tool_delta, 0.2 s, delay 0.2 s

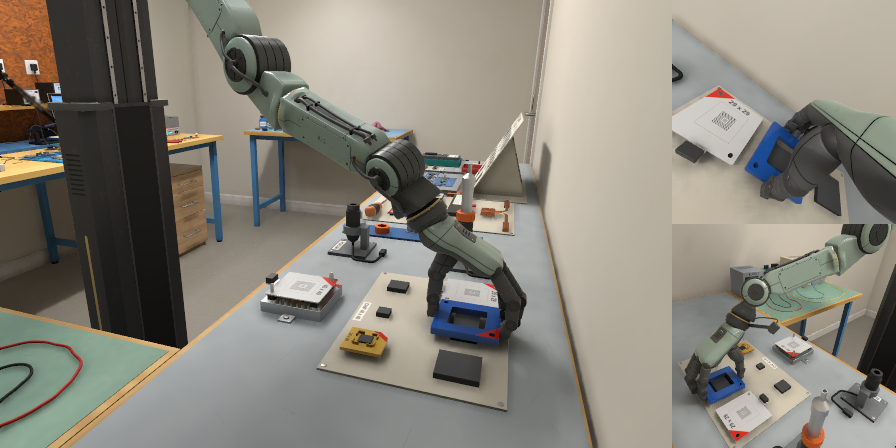R 212 356 668, 0 100 0, 94 0 -34, 93, tips 22 2 149, 27 114 152, 5 114 150, -16 113 146. Base. Camera 381, 0 30 96, 100 0 0

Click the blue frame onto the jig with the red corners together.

R500497483500500497485t500560488i500472501m501480498r501491501 B500500500
